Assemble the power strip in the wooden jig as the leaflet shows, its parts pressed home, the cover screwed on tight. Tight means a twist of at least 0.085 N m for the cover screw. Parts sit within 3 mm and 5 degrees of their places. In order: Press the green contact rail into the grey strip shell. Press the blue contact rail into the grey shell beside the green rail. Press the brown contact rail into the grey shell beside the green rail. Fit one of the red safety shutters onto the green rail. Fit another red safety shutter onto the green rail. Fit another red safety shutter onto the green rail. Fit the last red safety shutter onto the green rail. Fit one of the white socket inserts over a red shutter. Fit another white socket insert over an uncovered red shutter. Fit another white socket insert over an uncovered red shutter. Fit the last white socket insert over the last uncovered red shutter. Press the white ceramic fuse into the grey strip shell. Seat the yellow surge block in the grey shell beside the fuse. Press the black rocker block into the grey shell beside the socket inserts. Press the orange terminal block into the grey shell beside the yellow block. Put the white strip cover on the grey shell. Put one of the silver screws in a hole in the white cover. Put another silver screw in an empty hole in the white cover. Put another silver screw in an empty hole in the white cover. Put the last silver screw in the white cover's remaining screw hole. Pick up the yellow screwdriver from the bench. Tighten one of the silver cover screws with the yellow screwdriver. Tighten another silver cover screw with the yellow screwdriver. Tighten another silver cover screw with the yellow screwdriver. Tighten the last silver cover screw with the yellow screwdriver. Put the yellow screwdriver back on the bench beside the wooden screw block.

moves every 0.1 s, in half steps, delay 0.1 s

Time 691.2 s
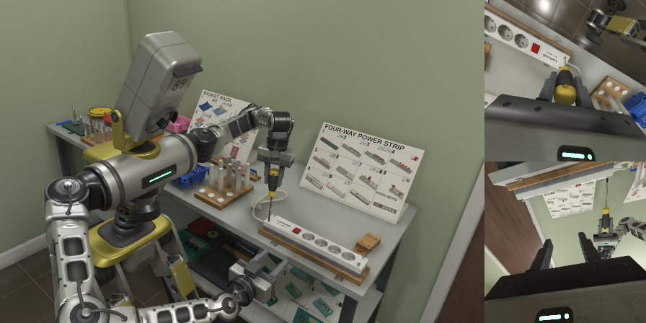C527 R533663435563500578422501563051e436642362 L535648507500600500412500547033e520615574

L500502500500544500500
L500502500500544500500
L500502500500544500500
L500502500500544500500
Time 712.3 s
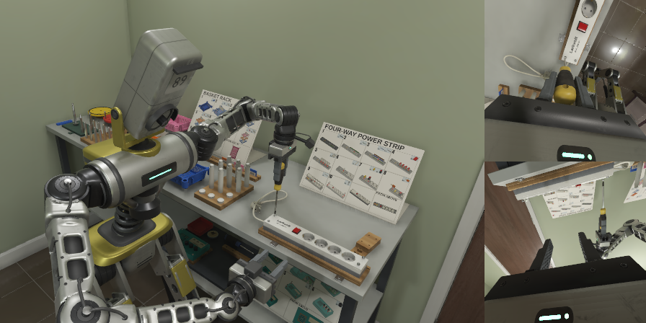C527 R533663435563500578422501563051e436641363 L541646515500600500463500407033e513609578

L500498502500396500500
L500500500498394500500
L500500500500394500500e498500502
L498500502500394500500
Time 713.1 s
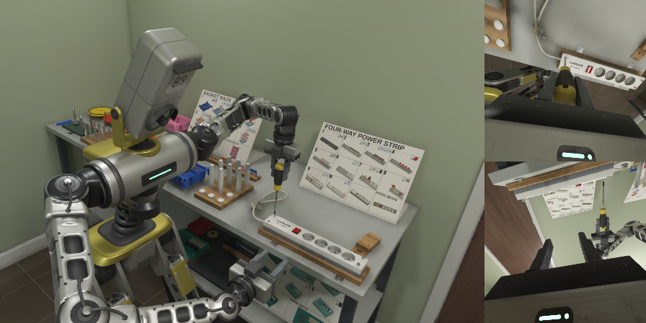C527 R533663435563500578422501563051e436641363 L541647515500600500584500445033e511607579

L500504502500500500500
hold
hold
L500504500502546500500
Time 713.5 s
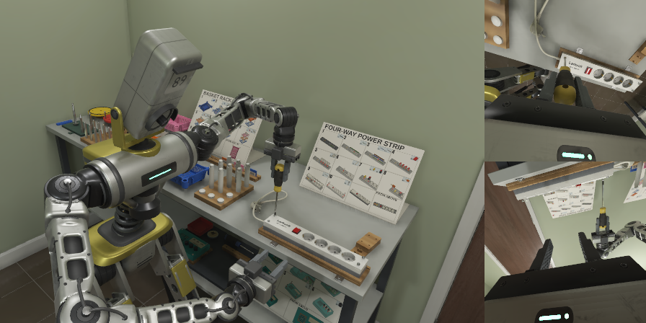C527 R533663435563500578422501563051e436641363 L541647515501600499584499445033e510606579

L500504500502590500500
L502504500502606500500
L502504500502608502500e508510499
L502504500502610500500
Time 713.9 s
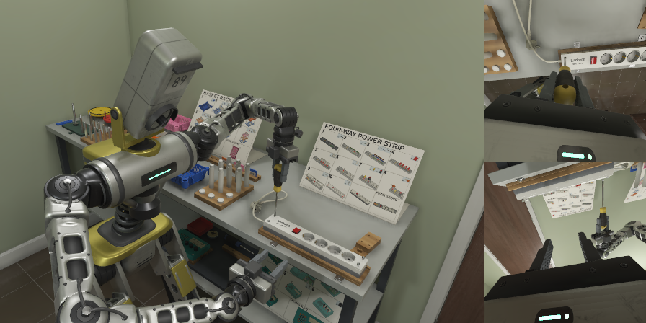C527 R533663435563500578422501563051e436641363 L541647515501600500537499407033e511608579

L500504500502610500500
L500504500502608500500
L500504500502608500500e504508499
L500504500502610500500
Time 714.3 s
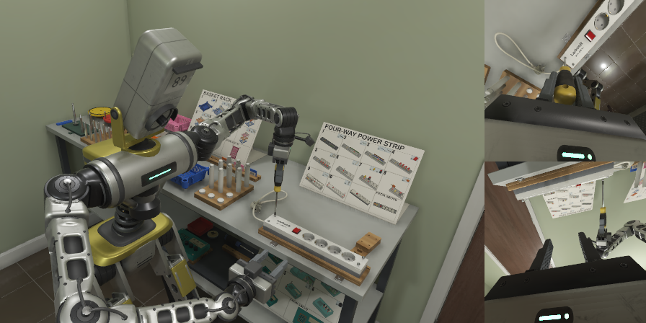C527 R533663435563500578422501563051e436641363 L541648515501600500458500409033e512609579

L500504500502610500500
L500504500502608500500
L500504500502608500500
L500504500502610500500
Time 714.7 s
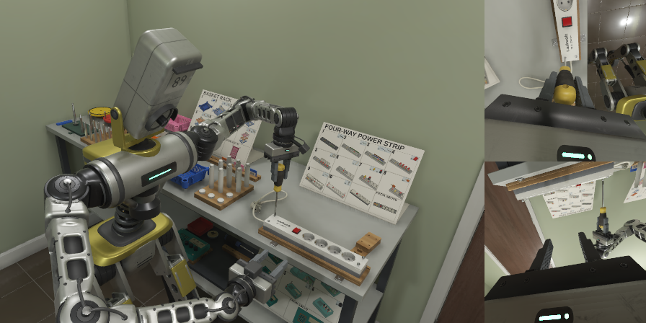C527 R533663435563500578422501563051e436641363 L541648514501600500406501467033e512609579

L500504500500610500500e504508497
L500504502500608500500
L500504500500608500500
L500504500502610500500
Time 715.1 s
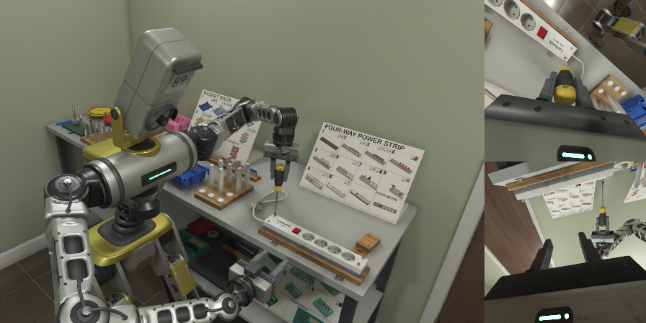C527 R533663435563500578422501563051e436641363 L541648515500600500411501545033e512610579

L500504500502610500500
L500504502500608500500
L500504502500608500500
L500504502500610500500
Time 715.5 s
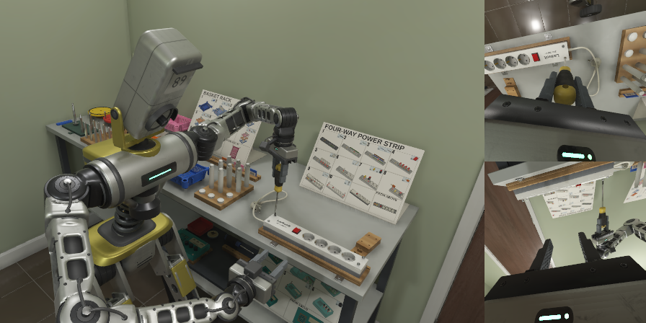C527 R533663435563500578422501563051e436641363 L541648515500600500471500596033e512611579

L500504500502610500500e504508499
L500504500502608500500
L500504502500602500500
L500504502500564500500
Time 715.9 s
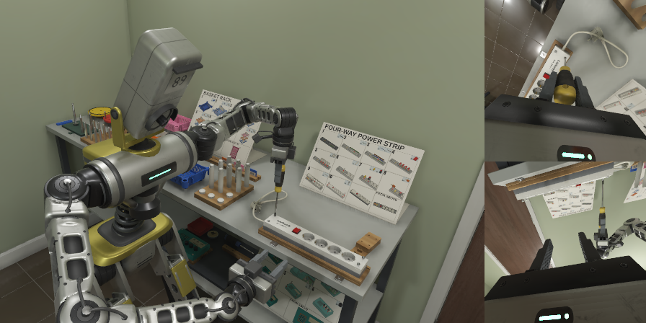C527 R533663435563500578422501563051e436641363 L541648515501600500548500588033e512612579

L500504500500524500500
hold
hold
hold
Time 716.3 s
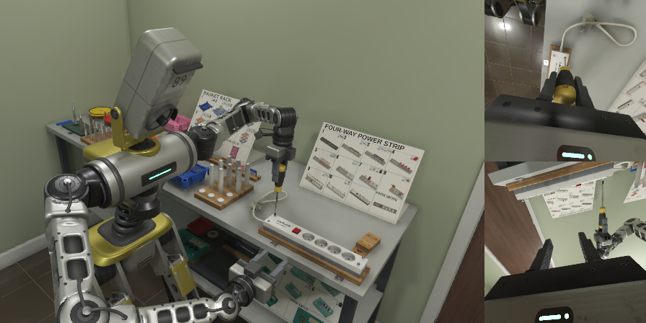C527 R533663435563500578422501563051e436641363 L541648515501600500564500577033e512612579

L500496500500496502500
L500490500500484502500
L500492500500448500500
L500496500500414500500
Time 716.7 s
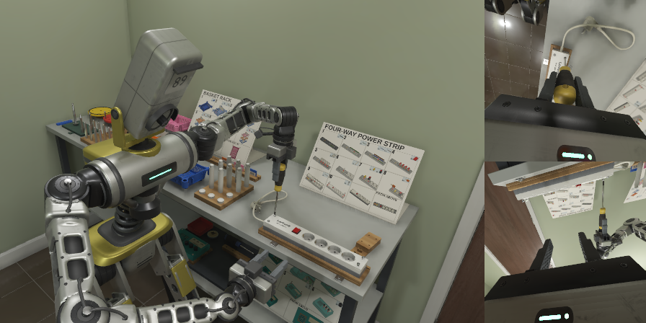C527 R533663435563500578422501563051e436641363 L541647515500600500549500587033e513611578

L500498500500398500500
L502500498500394500500e506504497
L502500498500394500500
L502500500500396500500
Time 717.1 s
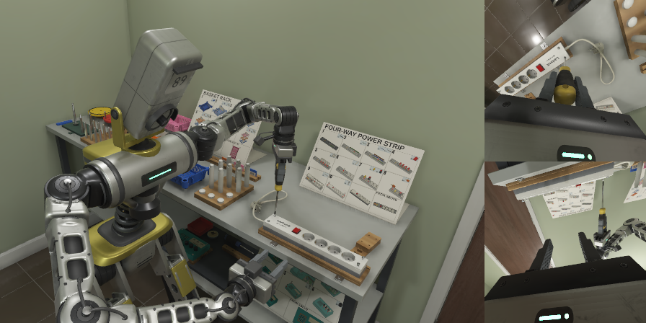C527 R533663435563500578422501563051e436641363 L541646515500600500473500596033e513612578

L500500500500396500500
L500500498500394500500
L500498498500394500500
L502500500500394500500
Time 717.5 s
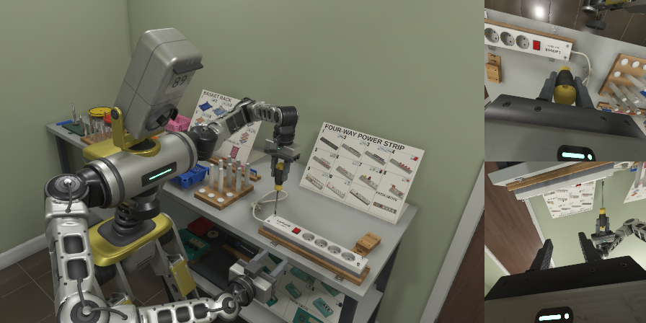C527 R533663435563500578422501563051e436641363 L541646514500600500412500548033e513611578

L502500502500394500500
L500500502500394500500e500502500
L500498500500394500500
L502498500500394500500
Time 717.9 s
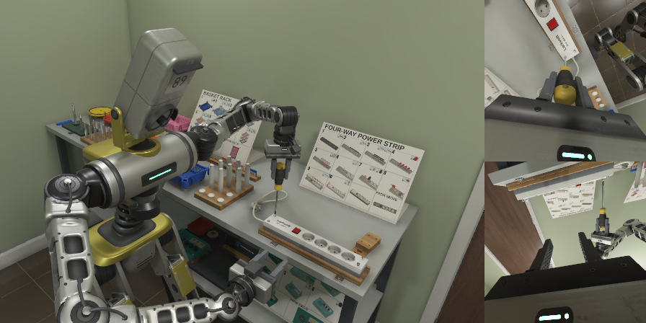C527 R533663435563500578422501563051e436642363 L541646515500600500404500471033e513610578

L502500500500394500500
L500500500500396500500
L500500502500396500500
L500500502500394500500
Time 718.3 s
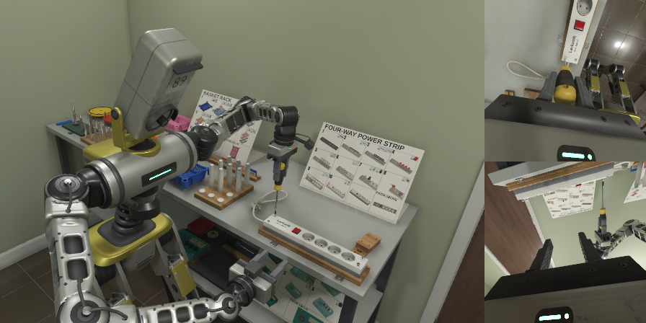C527 R533663435563500578422501563051e436642363 L541646515500600500454500411033e512609578

L500500500500394500500e497500505
L500500500500394498500
L500500500500394498500
L498500500498394500500
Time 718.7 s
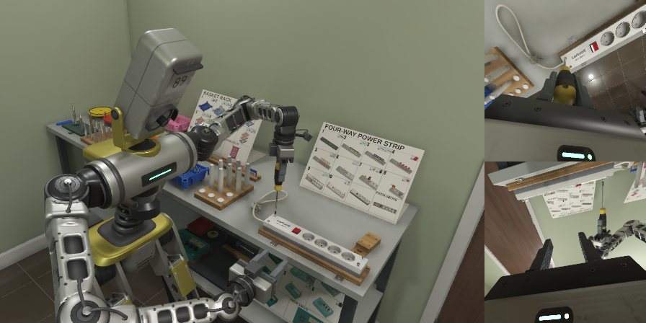C527 R533663435563500578422501563051e436642363 L541647515501600501531500405033e512608578

L498498500498394500500
L500500502500402500500e498502502
L500506500500440500500
L500512500500478500500
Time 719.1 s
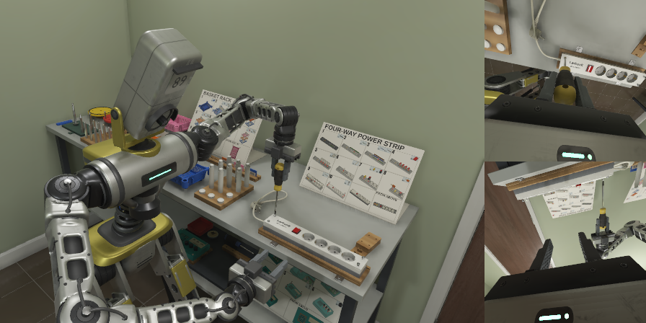C527 R533663435563500578422501563051e436641363 L541647515500600500583500444033e511608579

hold
hold
hold
L502506500502546500500
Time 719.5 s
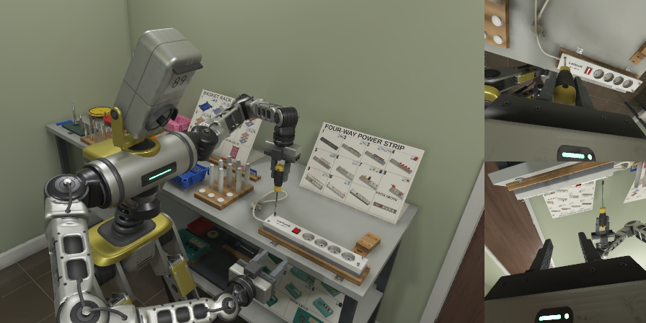C527 R533663435563500578422501563051e436642363 L541648515500600500584500446033e511607579

L502506500502590500500
L502504500500606500500
L502504500500608500500
L500504500500610500500
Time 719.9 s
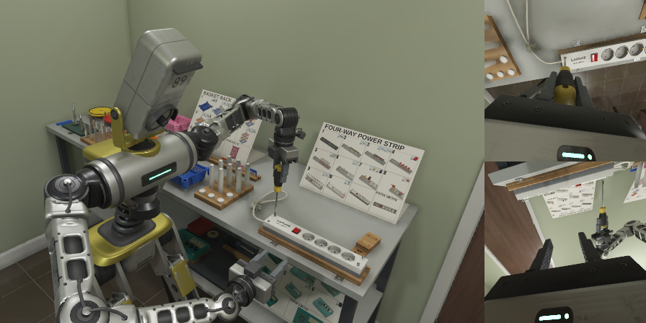C527 R533663435563500578422501563051e436642363 L541648515500600500527500404033e511608579

L500504500502610500500
L500504500502608500500
L502504500502608500500
L500504500500608500500e504512499
